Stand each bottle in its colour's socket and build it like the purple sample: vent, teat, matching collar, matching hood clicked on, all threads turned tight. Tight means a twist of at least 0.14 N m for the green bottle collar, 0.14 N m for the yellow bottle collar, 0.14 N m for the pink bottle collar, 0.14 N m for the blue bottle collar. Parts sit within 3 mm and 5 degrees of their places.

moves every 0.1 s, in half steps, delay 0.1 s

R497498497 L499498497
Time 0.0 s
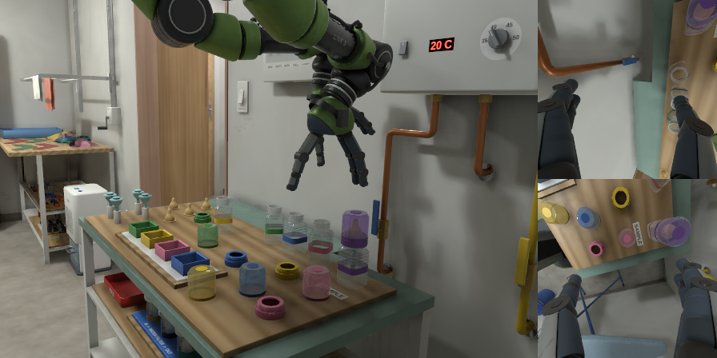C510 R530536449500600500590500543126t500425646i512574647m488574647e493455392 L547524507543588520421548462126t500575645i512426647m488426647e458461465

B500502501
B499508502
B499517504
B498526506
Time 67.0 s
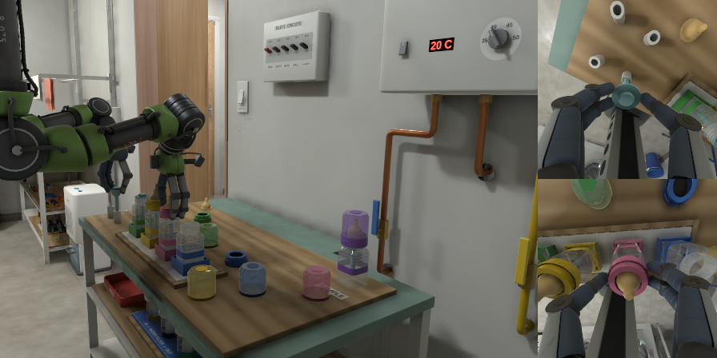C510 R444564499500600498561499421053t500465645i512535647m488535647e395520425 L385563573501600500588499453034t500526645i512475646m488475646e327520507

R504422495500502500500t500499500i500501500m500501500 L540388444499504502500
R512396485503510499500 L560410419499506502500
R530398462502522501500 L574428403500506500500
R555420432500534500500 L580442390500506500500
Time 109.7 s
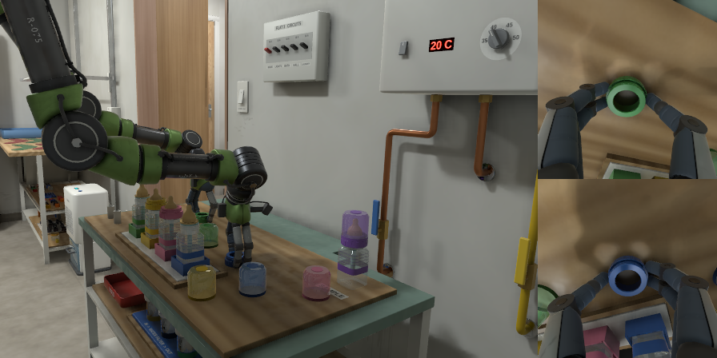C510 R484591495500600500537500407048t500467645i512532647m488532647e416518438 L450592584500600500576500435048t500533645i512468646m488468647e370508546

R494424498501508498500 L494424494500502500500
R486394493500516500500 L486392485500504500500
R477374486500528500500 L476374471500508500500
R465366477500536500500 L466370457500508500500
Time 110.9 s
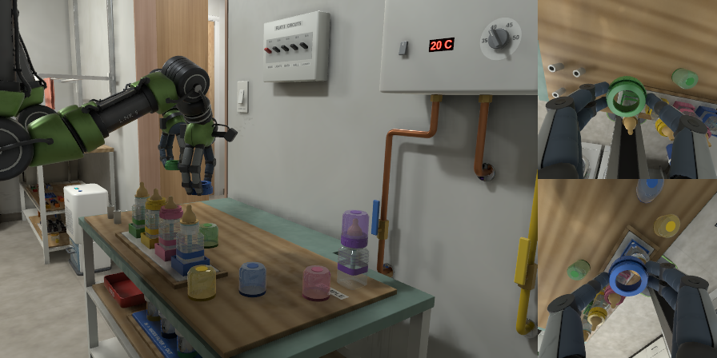C510 R462546481500600499464499407048t500468645i512532647m488532647e387520422 L430543558500600501567501425048t500533645i512468646m488468647e349518528

R476572483500530500500 L418476394499516502500
R492574493 L425516400499516502500
R496558499 L440556422499514502500
R498534499 L460586450
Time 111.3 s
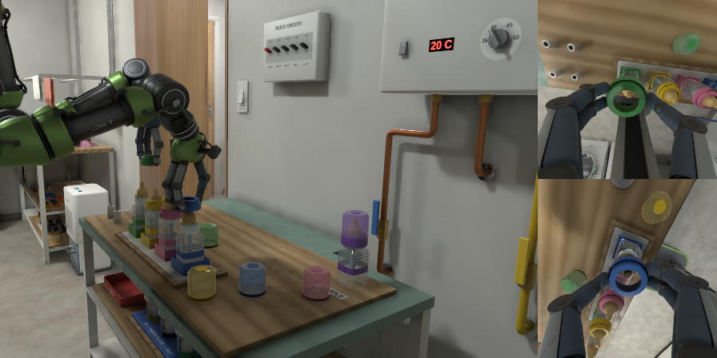C510 R459557479499600499452499412048t500468645i512532647m488532647e381518417 L418543542500600501560501420048t500533645i512468646m488468647e336520519

R496518499 L479592476
L491582490
L497558497
L498536499
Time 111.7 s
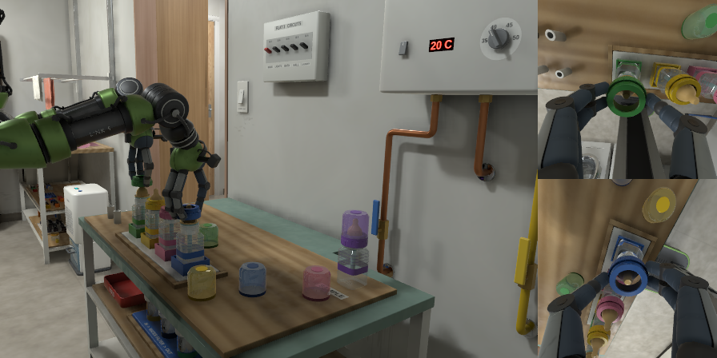C510 R459559479500600499452499412048t500468645i512532647m488532647e380518416 L415557539499600501559501419048t500533645i512468646m488468647e330520516

hold
L498506499
L498502499
hold
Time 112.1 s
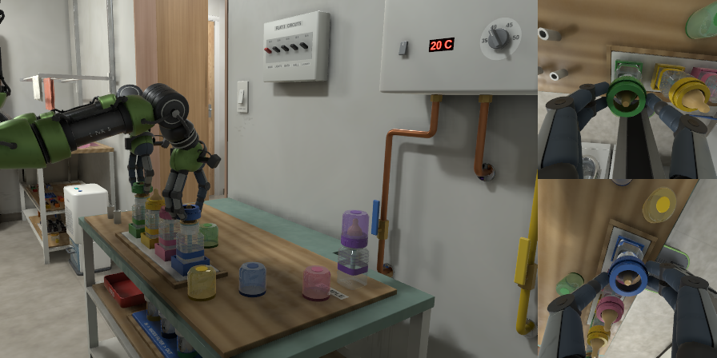C510 R459559479499600499453499412048t500468645i512532647m488532647e380518416 L415559540499600501559501419048t500533645i512468646m488468647e330520516

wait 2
R500506500 L498506499503502499500
R503512499502498501500 L497514497504500499500
R503516499502488501500 L497518497504490499500
R503516499500476500500 L499518497503476499500
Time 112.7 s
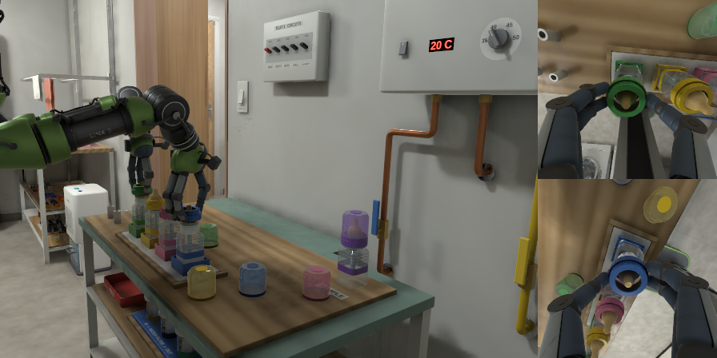C510 R459561479499600499454499411048t500468645i512532647m488532647e380518417 L415561540499600503559503420048t500533645i512468646m488468647e329520516

R502514501500458500500 L499514497503458499500
R500512500500444500500 L498512499500444500500
R500508500500434500500 L500508500500434500500
R500508500500430500500 L498508499500430500500
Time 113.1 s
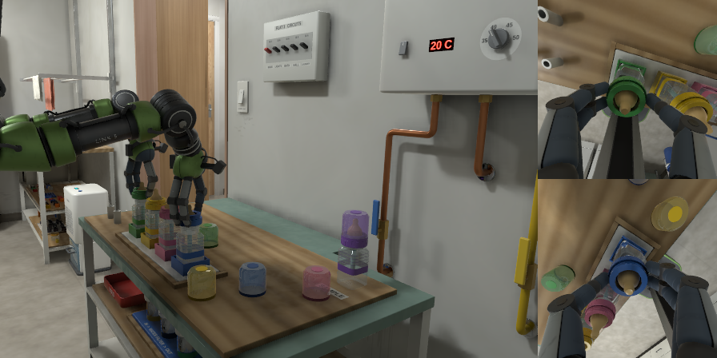C510 R459563479499600499479499402047t500468645i512532647m488532647e383519419 L415563540498600503579503438048t500533645i512468646m488468647e325520514

R498508499500426500500 L500508500501426498500
R498510499502426501500 L501508498501426498500
R498512499502430501500 L500506500501432498500
R500512500502438501500 L501504498501440498500
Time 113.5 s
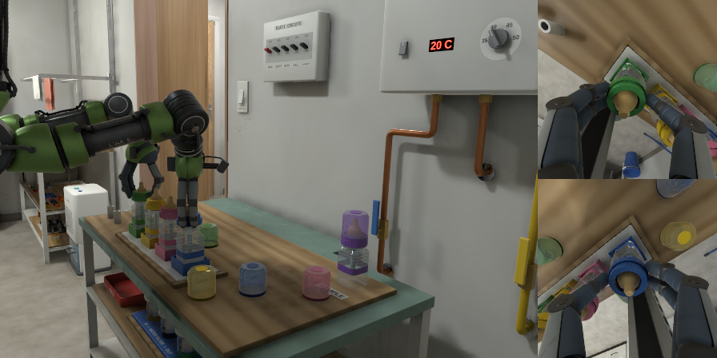C510 R459564479500600499519499402047t500468645i512532647m488532647e387520423 L415564540497600502597503474048t500533645i512468647m488468647e320519513

R498506499500458500500 L500502500500458500500
R498504499 L498502499
hold
hold
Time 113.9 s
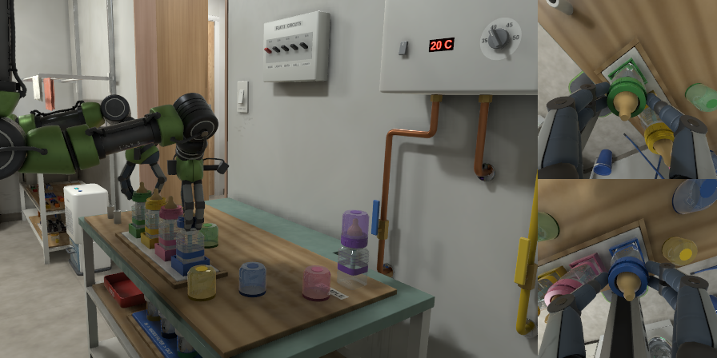C510 R459565479500600499537499407048t500468645i512532647m488533647e390520424 L415565540497600502600503492047t500533645i512469646m488468647e318519513

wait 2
Rt500504499i500497499m500496499 Lt500496499i500502499m500503499
R498496499t500501500i500499500m500499500 L498498499t500499500i500500501m500500501
Rt500498500i500502500m500502500 Lt500502500i500498500m500499500
R498494499t500497500i500503500m500503500 L498494499t500503500i500497500m500497500
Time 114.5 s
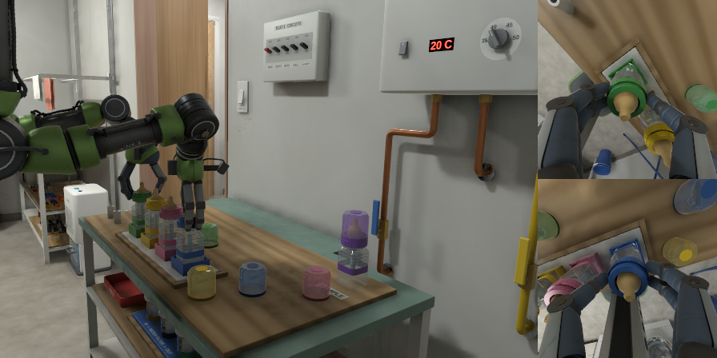C510 R459565480500600499537499407050t500467645i512533647m488534647e390520424 L415565540497600502600503492049t500534645i512468647m488466647e318519513

Rt500496500i500504500m500504500 Lt500504500i500496500m500496500
Ri500504500m500504500 Lt500504500i500496500m500496500
Rt500497500m500502500
Li500498500
Li500498500
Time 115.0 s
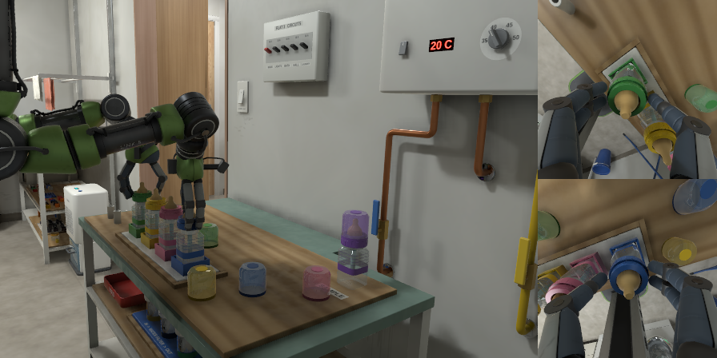C510 R459564480500600499537499407058t500462645i512537647m488538647e390520424 L415564540497600502600503492058t500538645i512463647m488462647e318519513

hold
R499496497 L499496497
R499486497e502488501 L499486497e498486499
R499472497e502472501 L498472499e498472499
R498454499e502456501 L498456499e498456499
R498440499e502448501 L498442499e500448500
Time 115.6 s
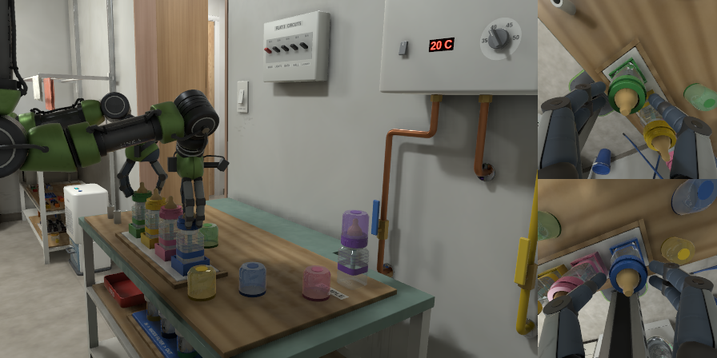C510 R459562479500600499537499407058t500462645i512537647m488538647e390517424 L416562540497600502600503492059t500538645i512463647m488462647e318516513

R498432499e504444501 L496434499e500444500
R498434499e504444501 L498432499e500444500
R498438499e502444501 L498436499e500444500
R498442499e502444501 L498442499e500444500
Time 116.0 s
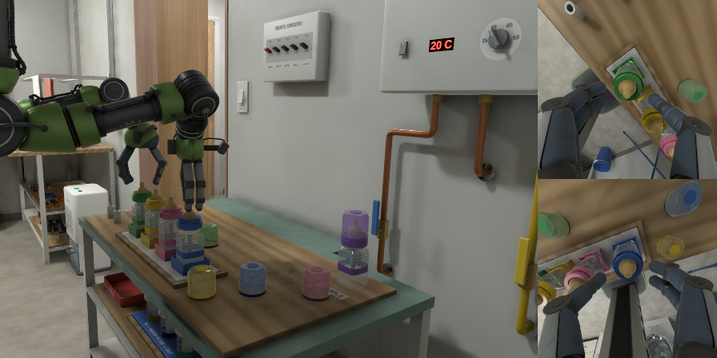C510 R459551479500600499537499407058t500462645i512537647m488538647e390508424 L415551540497600502600503492059t500538645i512463647m488462647e319507513

R498444499e502444501 L498444499e500444500
R498444499e502444501 L499446497e500444500
R496446499e500444500 L499446497e498444499
R496446499e500444500 L499446497e498444499
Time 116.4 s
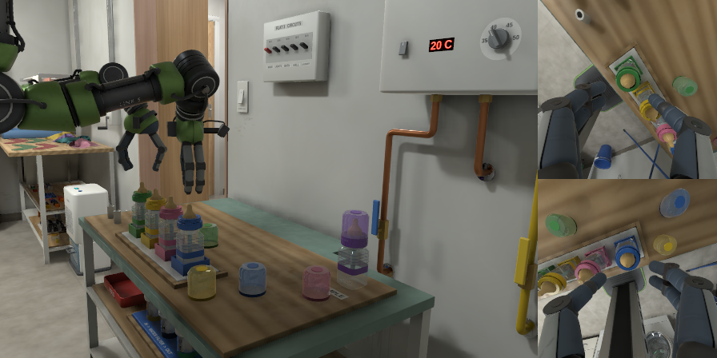C510 R459542480500600499537499407058t500462645i512537647m488538647e390499424 L415542540497600502600503492059t500538645i512463647m488462647e319498513

R497444497e500444500 L498444499e498444499
R499442497e502444501 L496442499e498444499
R499446497e502444501 L498446499e498444499
R498458499e500446500 L498458499e498444499
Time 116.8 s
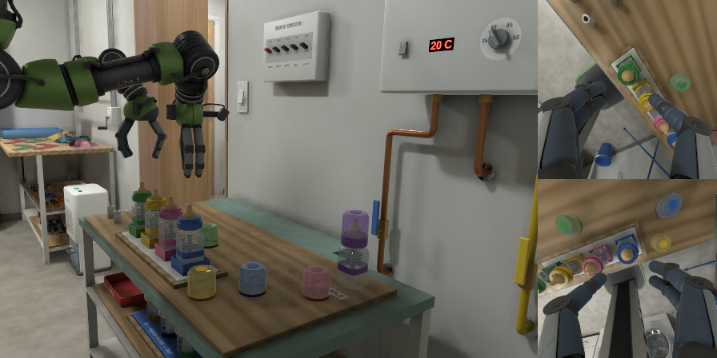C510 R459533479500600499537499407058t500462645i512537647m488538647e390490424 L415533540497600502600503492059t500538645i512463647m488462647e318489513

R498474499e500462500 L498474499e498462499
hold
hold
hold
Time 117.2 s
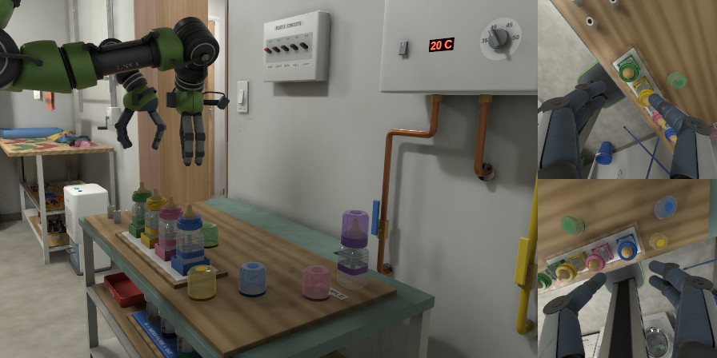C510 R459529479500600499537499407058t500462645i512537647m488538647e390485424 L415529540497600502600503492059t500538645i512463647m488462647e318484513

R483496519500498500500t500497500i500502500m500502500 L498524499501490498500t500502500i500498500m500498500
R468498538500492500500 L496552499499480496500
R460504550500464500500 L494582498498474495500
R462512548500430500500 L494594500498474495500
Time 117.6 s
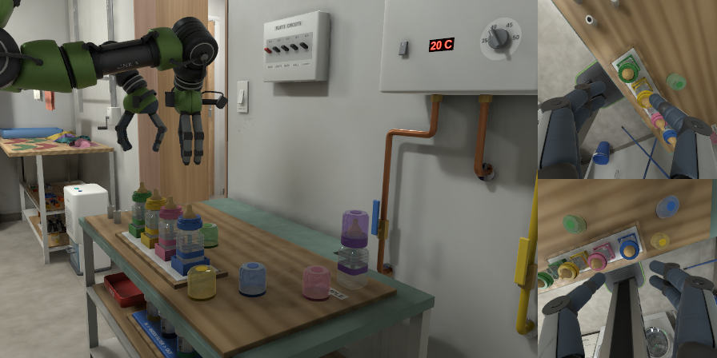C510 R457529483500600498539499408062t500460645i512539647m488539647e390485424 L415534540498600501600502499061t500540645i512461647m488461647e317484512

R476516545503400497500 L496588501499480496500
R492518548505382491500 L498570499
R517518567512378479500 L500546500501494498500
R539520590519378464500 L498526499
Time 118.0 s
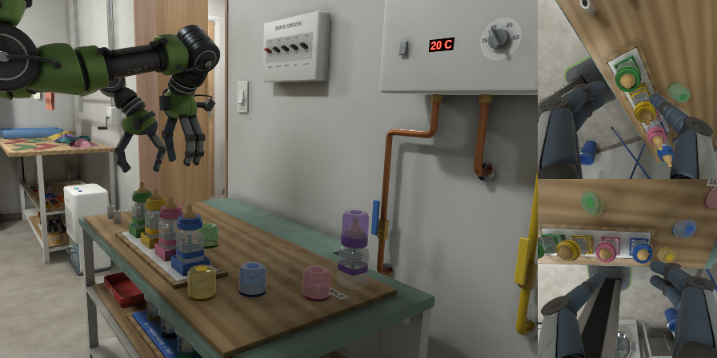C510 R454532491504600501581497441063t500459645i512539647m488539647e399485429 L415548540500600500600500509062t500540645i512461647m488461647e316484512

R548520599520376454500
R547520597516374446500
R536518580508374448500
R525516562501374449500
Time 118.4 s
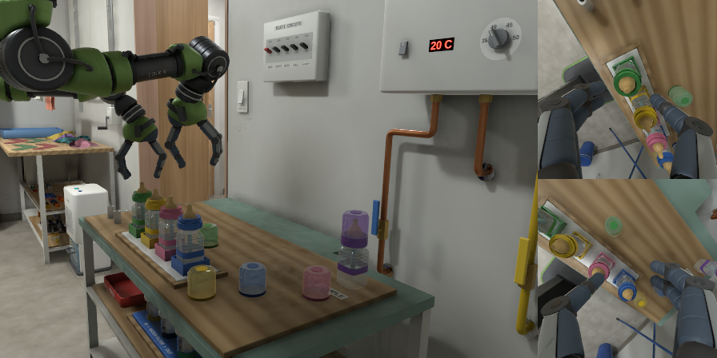C510 R462536506522596519597477504063t500459645i512539647m488539647e405485436 L415550540500600500600500510062t500540645i512461647m488461647e316484512

R513512543492378455500
R501510528484380461500
R493508514478384467500
R485508501472384471500
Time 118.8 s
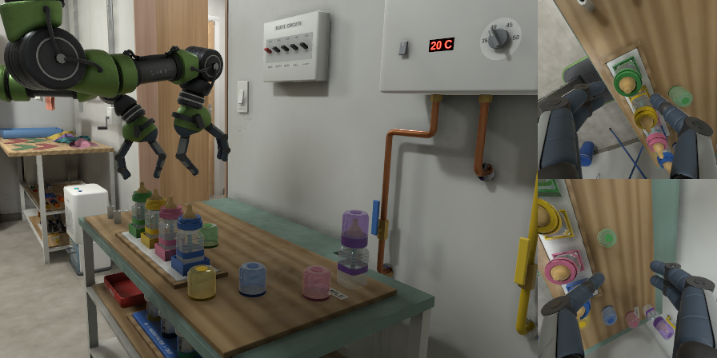C510 R464538514528590533565457563063t500459645i512539647m488539647e406484439 L415550540500600500600500510062t500540645i512461647m488461647e315484512

R473508486464382477500
R461508472457378483500
R446506454448376491500
R435506437444374498500
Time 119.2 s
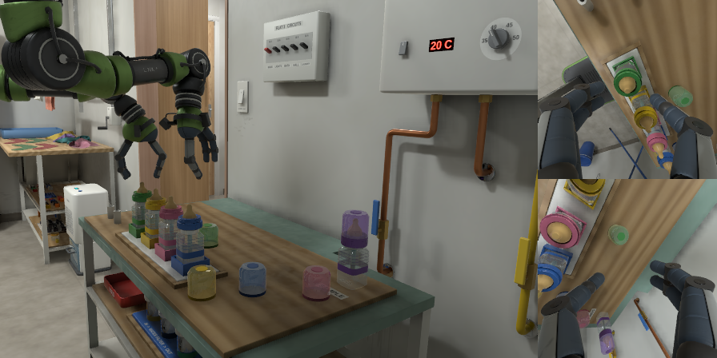C510 R460539512517594530506468595063t500459645i512539647m488539647e404485439 L415550540500600500600500510062t500540645i512461647m488461647e316484512

R427506424444376504500
R427506422447376507500
R444510442460372505500
R462514468476366502500
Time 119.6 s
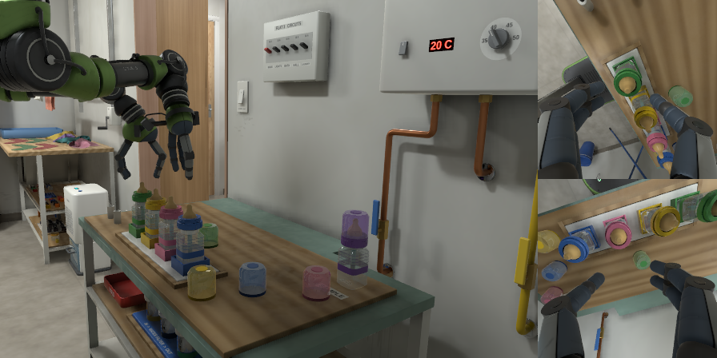C510 R449541500503600508442495581063t500459645i512539647m488539647e399485431 L415550540500600500600500510062t500540645i512461647m488461647e316484512

R479518488487362500500
R488518498494360498500
R493520502499358497500
R494522504501360498500
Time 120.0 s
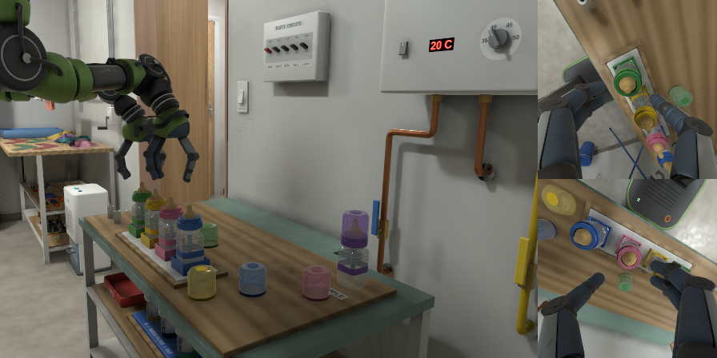C510 R445544498499600500402499518063t500459645i512539647m488539647e394485421 L415550540500600500600500510062t500540645i512461647m488461647e316484512

R494524504503368499500
R496524505503382499500
R497520503505404498500
R499516502503428497500
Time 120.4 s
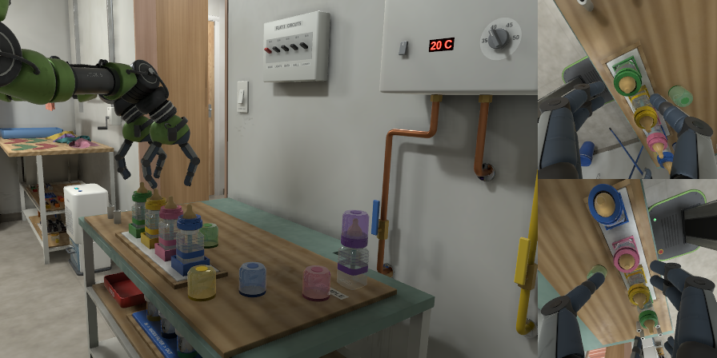C510 R444548499499600499414498449063t500459645i512539647m488539647e390484414 L415550540500600500600500510062t500540645i512461647m488461647e316484512

R500510500503454499500
R500506500503472499500
hold
R499502497500494500500
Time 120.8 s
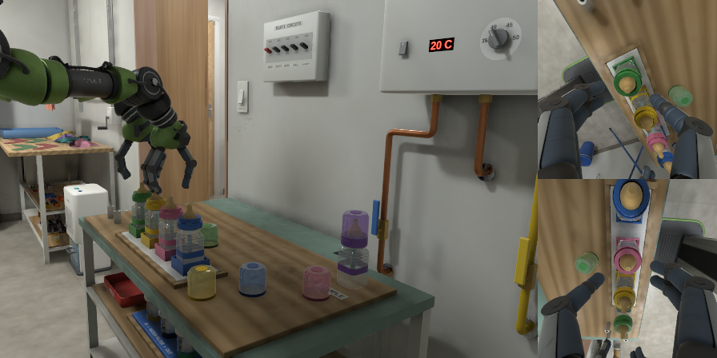C510 R444550499500600500431500428063t500459645i512539647m488539647e388484413 L415550540500600500600500510062t500540645i512461647m488461647e316484512

hold
hold
hold
R500530500493500508500 L503530499499498510500
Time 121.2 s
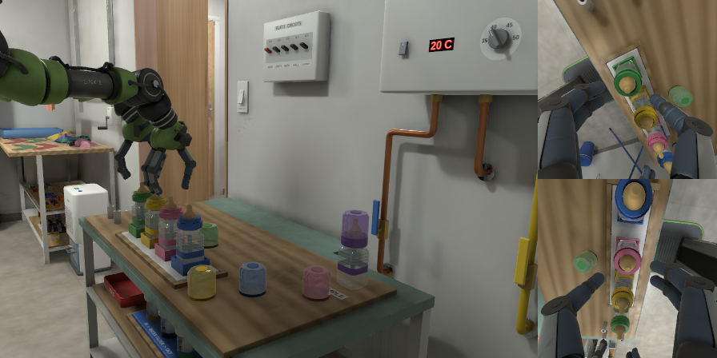C510 R444550499500600500432500427063t500459645i512539647m488539647e388484413 L415550540500600500600500510062t500540645i512461647m488461647e316484512

R503560499484502516500 L504560499497498520500
R504576499483502518500 L507578498496498524500
R504570499487500513500 L504574499498500518500
R503554499 L503556499
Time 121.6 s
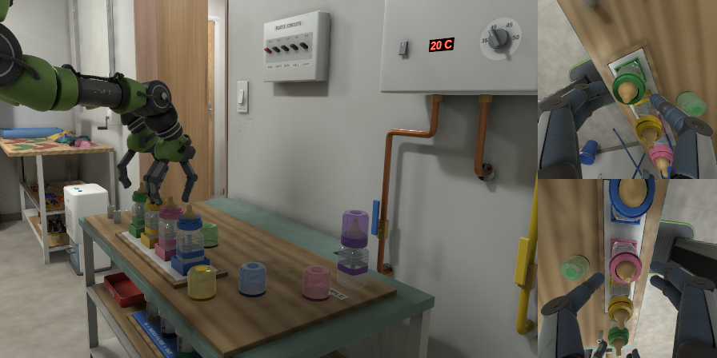C510 R445560499492599492432489428063t500459645i512539647m488539647e392485419 L416560540489599499599511510062t500540645i512461647m488461647e323485515

R499536497497500503500t500504500i500496500m500496500 L499538497t500496500i500504500m500504500
R496520499t500505500i500495500m500495500 Lt500495500i500505500m500505500
R496510499i500495500m500495500 L496510499500500500500t500495500i500505500
Rt500505500i500495500m500495500 L498504499t500495500i500505500m500505500
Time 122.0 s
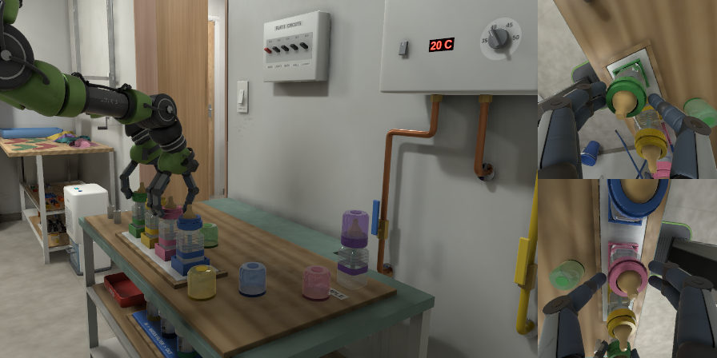C510 R445565499491599491432487428055t500463645i512535647m488535647e393485421 L416565540488599499599512510054t500536645i512465647m488465647e325485515

Rt500505500i500495500m500495500 Lt500495500i500505500m500505500
Ri500495500m500495500 Lt500495500i500505500m500505500
R500500500500504500500t500499500i500499500m500495500 L498500499500504500500t500501500i500500499m500502500
R499500497500528500500t500505499i500496499m500496499 L499502497500528500500t500495499i500505499m500505499
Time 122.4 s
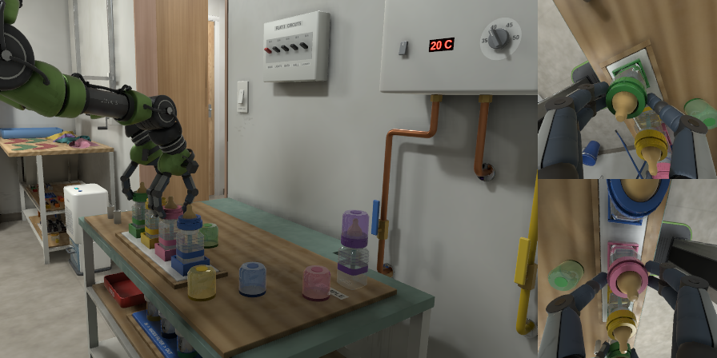C510 R445565499491599491432487428050t500465645i512532647m488532647e393485421 L416565540488599499599513510049t500534646i512467647m488467647e325485515

R499502497500556500500t500511498i500492498m500492498 L497502497500556500500t500489497i500509498m500509498
R499502496500592500500t500517496i500488497m500489497 L497502497500592500500t500483496i500513498m500512497
R499502496500616500500 L497502497500618500500
R499502496498634499500m500488498 L497502497500634500500m500512498
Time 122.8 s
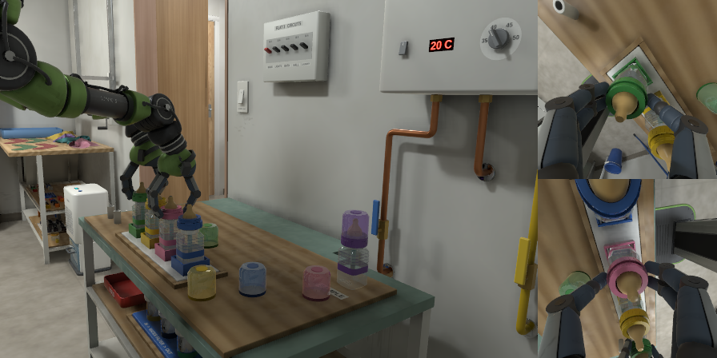C510 R445565498487599495409486461047t500467645i512531646m488531646e394485422 L415566540487599504594513470047t500532645i512468646m488469646e327485516

R499502496499644497500i500488498 L497502497500644500500i500512498
R499502496499648497500 L497502497498648499500
R499502496499650497500 L497502497498650499500
R497502497498650499500 L496502499498650499500
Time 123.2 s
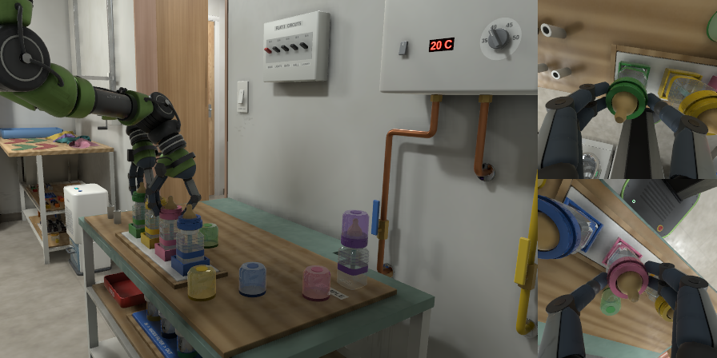C510 R445566498488599506409487538047t500467645i512531646m488531647e397485428 L415566539494599512544513411047t500532645i512468646m488469647e333485518

R497502497497650501500 L496502499499650502500
R497502497499650502500 L496502501499650502500
R497502497499650502500 L494502500499650502500
R497502497499650502500 L496502501499650502500
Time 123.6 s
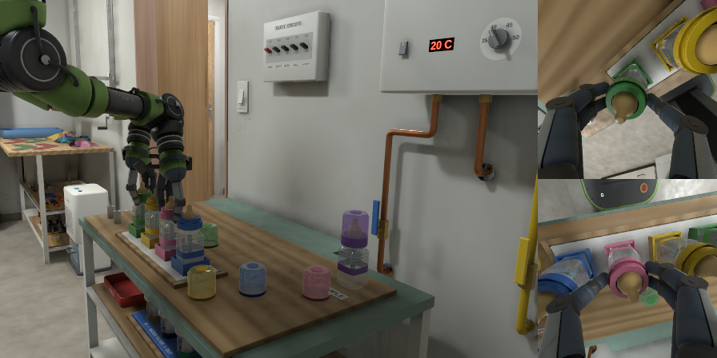C510 R445566498496599514467486593047t500467644i512531646m488531647e401485434 L415566539506599512464513408047t500532645i512468646m488469647e340485520

R495502496497650501500 L496502501501650503500
R494502498499650502500 L495502502501650503500
R494502498499650504500 L497502503501650503500
R496502499501650504500 L497502503504650501500
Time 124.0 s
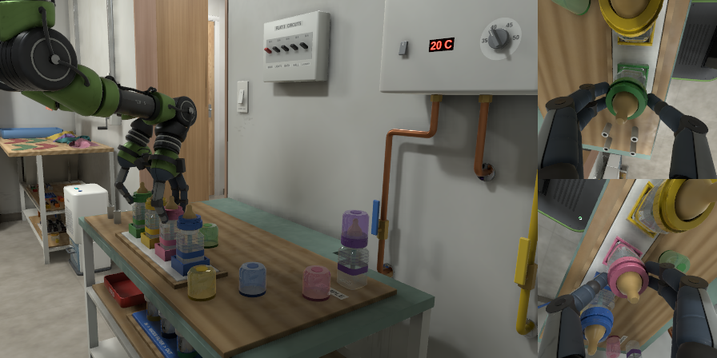C510 R444566498508599512546486588047t500468644i512531646m488531647e403485437 L415566539513599504408513464047t500532645i512468646m488469647e344485521

R496502501501650504500 L497502503504650501500
R496502501501650503500 L499502504504652501500
R496502501501650503500 L501502504504652501500
R497502501501650503500 L501502503504652501500
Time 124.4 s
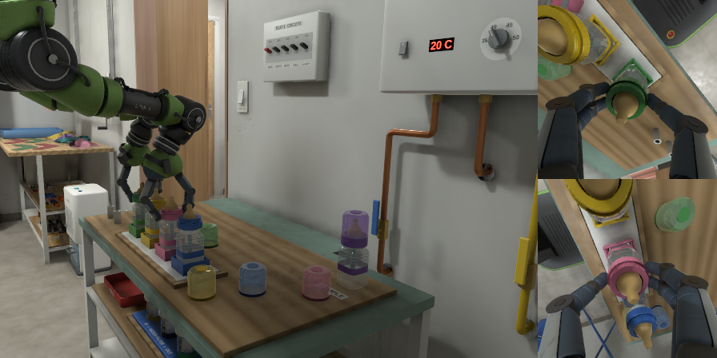C510 R444566498514599503595486526047t500468644i512531646m488531647e403485435 L415566540512599493411514544047t500532645i512468646m488469647e343485520

R497502501501650503500 L501502503503652499500
R499502504504650501500 L501502503503652499500
R499502502504652501500 L502502501503650499500
R499502502504652501500 L502502501503650497500
